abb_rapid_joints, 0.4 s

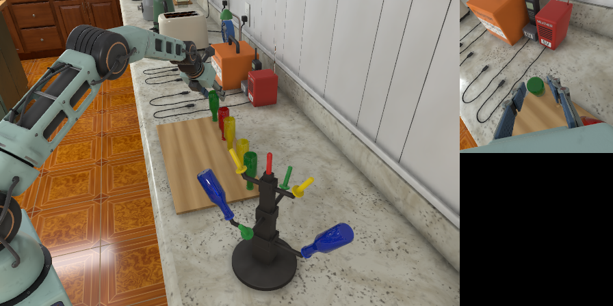R joints -22 60 9 55 -14 26 8, 782 374 120, 58 29 -76, 45 -89 0, 55. Torso joints 419. Base. Camera 101 -559 680, 51 64 -58, 77 -64 -2
MoveAbsJ [-22.3,59.6,8.9,55.2,-14.0,25.8,7.9], vmax, fine, tool0;
g_MoveTo 55.2;
Set_torso [418.9];
Set_base [0.0,0.0,0.0];

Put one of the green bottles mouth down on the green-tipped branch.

MoveAbsJ [-22.2,59.6,9.1,55.2,-13.8,25.8,7.8], vmax, fine, tool0;
g_MoveTo 33.3;
